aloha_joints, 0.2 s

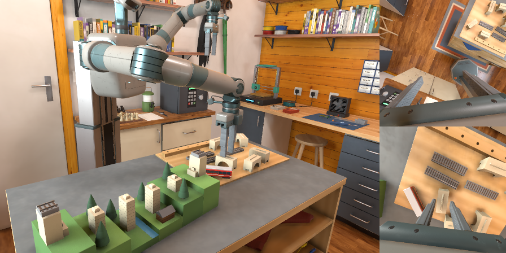R joints 90 33 -104 90 -90 76 75, 648 -179 74, 0 1 -100, 31 95 1, 45. L joints -5 124 30 119 -50 92 -140, 388 401 435, 0 0 -100, 0 -100 0, 128. Torso joints 781. Base. Camera 835 -1153 470, -32 90 -29, 94 35 4
[-0.086, 2.157, 0.521, 2.077, -0.870, 1.606, -2.441, 1.00, 1.571, 0.575, -1.812, 1.574, -1.562, 1.320, 1.309, 0.35, 0.781, 0.000, 0.000, 0.000]

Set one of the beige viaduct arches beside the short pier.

[-0.085, 2.159, 0.523, 2.073, -0.867, 1.609, -2.442, 1.00, 1.574, 0.574, -1.836, 1.572, -1.561, 1.298, 1.309, 0.38, 0.779, 0.000, 0.000, 0.000]
